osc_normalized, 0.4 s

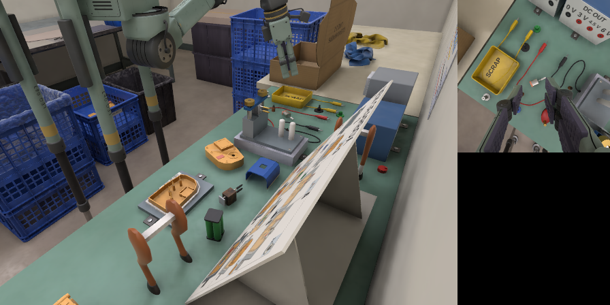R 632 68 166, 28 9 -96, 24 -97 -2, 36. Base. Camera 675 -786 461, -22 78 -58, 97 25 -3

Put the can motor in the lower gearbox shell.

[0.000, 0.001, -0.368, 0.004, -0.030, 0.385, 0.39, 0.002, 0.001, 0.000]
